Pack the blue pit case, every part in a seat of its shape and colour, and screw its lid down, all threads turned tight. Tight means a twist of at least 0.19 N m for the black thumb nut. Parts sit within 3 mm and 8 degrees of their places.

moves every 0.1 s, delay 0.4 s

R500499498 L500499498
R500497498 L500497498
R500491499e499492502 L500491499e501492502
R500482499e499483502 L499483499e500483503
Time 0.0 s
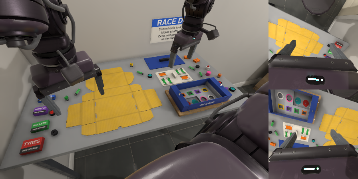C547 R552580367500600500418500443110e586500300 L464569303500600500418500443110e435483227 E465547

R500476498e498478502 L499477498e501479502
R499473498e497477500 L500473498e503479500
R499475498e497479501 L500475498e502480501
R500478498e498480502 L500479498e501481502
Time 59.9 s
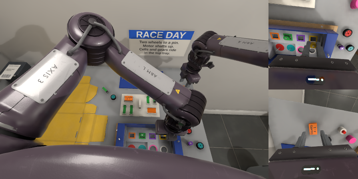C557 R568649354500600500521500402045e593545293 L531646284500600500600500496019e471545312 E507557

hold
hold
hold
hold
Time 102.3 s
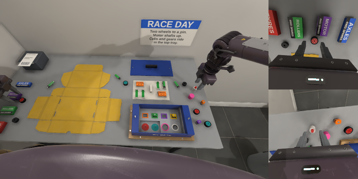C557 R595643351500600500495500400038e608540285 L340645334500600500504500600046e379547276 E507557

hold
hold
hold
hold
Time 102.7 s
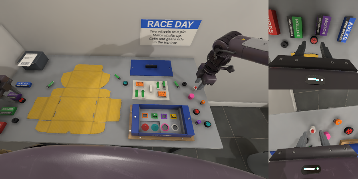C557 R592649353500600500496500400038e606546287 L337651335500600500503500600046e377553277 E507557

hold
hold
hold
hold
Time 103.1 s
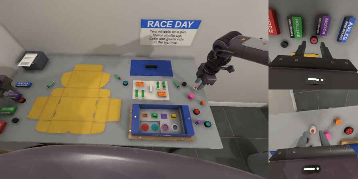C557 R592650353500600500496500400038e606546287 L337651335500600500503500600046e377553277 E507557

hold
hold
hold
hold
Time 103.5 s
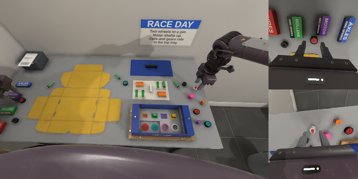C557 R594643350500600500496500400038e608540284 L340645333500600500504500600046e379547276 E507557

hold
hold
hold
hold
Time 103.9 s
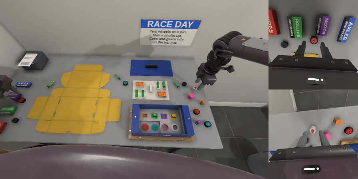C557 R592650353500600500496500400038e606546287 L337651335500600500503500600046e377553277 E507557

hold
hold
hold
hold
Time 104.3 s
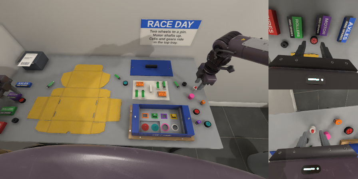C557 R592650353500600500496500400038e606546287 L337651335500600500503500600046e377553277 E507557

hold
hold
hold
hold
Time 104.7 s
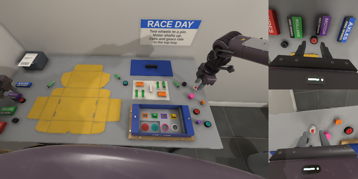C557 R592650353500600500496500400038e606546287 L337651335500600500503500600046e377553277 E507557

hold
hold
hold
hold
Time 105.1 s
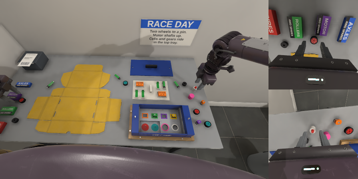C557 R592650353500600500496500400038e606546287 L337651335500600500503500600046e377553277 E507557

hold
hold
hold
hold
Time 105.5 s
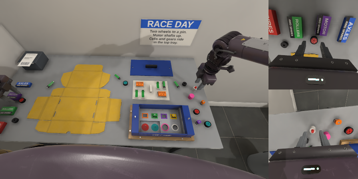C557 R592650353500600500496500400038e606546287 L337651335500600500503500600046e377553277 E507557

hold
hold
hold
hold
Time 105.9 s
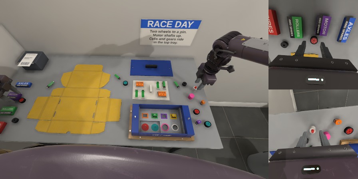C557 R592650353500600500496500400038e606546287 L337651335500600500503500600046e377553277 E507557

hold
hold
hold
hold
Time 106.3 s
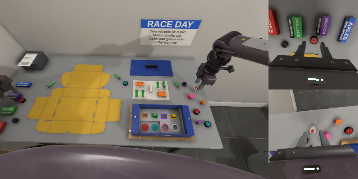C557 R592650353500600500496500400038e606546287 L337651335500600500503500600046e377553277 E507557

hold
hold
hold
hold
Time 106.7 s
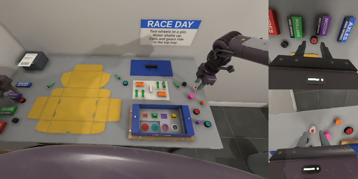C557 R592650353500600500496500400038e606546287 L337651335500600500503500600046e377553277 E507557

hold
hold
hold
hold
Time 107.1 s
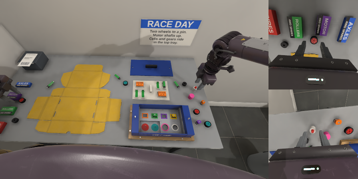C557 R592650353500600500496500400038e606546287 L337651335500600500503500600046e377553277 E507557

hold
hold
hold
hold
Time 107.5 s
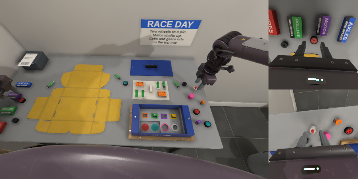C557 R592650353500600500496500400038e606546287 L337651335500600500503500600046e377553277 E507557

hold
hold
hold
hold
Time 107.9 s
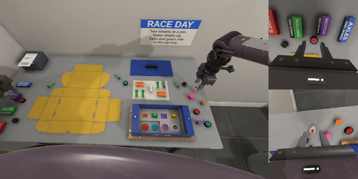C557 R592650353500600500496500400038e606546287 L337651335500600500503500600046e377553277 E507557

hold
hold
hold
hold
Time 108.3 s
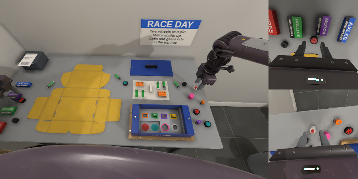C557 R592650353500600500496500400038e606546287 L337651335500600500503500600046e377553277 E507557

hold
hold
hold
hold
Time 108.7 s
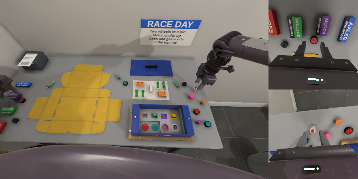C557 R592650353500600500496500400038e606546287 L337651335500600500503500600046e377553277 E507557

R500504500 L502504499
R499510501 L503510500
R499516501 L503516501
R501518500 L503520501
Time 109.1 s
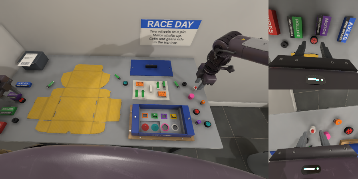C557 R592650353500600500496500400038e606546287 L337651335500600500503500600046e377553277 E507557

R501515498 L502517499
R500510498500500500500 L502510499
R500505498 L501503498
L501500498
